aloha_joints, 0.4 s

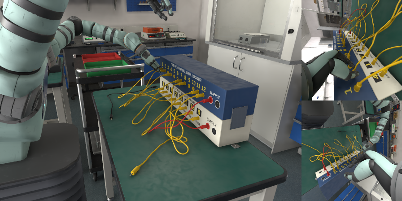R joints 165 56 -120 81 -60 89 87, 495 -105 436, 48 -30 -82, -13 90 -41, 9, tips 13 24 104, 13 54 105, 5 37 63. L joints 109 86 -104 98 -50 28 84, 618 277 159, 63 3 -78, -11 99 -5, 4, tips 13 -27 105, 13 -51 105, 5 -36 61. Torso joints 177. Base. Camera 218 -733 458, 31 87 -39, 94 -34 -1
[1.903, 1.501, -1.808, 1.713, -0.872, 0.496, 1.465, 0.05, 0.013, -0.027, 0.105, 0.013, -0.051, 0.105, 0.005, -0.036, 0.061, 2.877, 0.981, -2.092, 1.417, -1.039, 1.546, 1.520, 0.11, 0.013, 0.024, 0.104, 0.013, 0.054, 0.105, 0.005, 0.037, 0.063, 0.177, 0.000, 0.000, 0.000]

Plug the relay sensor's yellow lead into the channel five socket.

[1.931, 1.515, -1.820, 1.730, -0.890, 0.507, 1.488, 0.11, 0.013, -0.025, 0.105, 0.013, -0.054, 0.105, 0.005, -0.036, 0.062, 2.679, 1.161, -1.855, 1.551, -1.092, 1.606, 1.311, 0.11, 0.013, 0.024, 0.104, 0.012, 0.055, 0.105, 0.005, 0.037, 0.063, 0.177, 0.000, 0.000, 0.000]
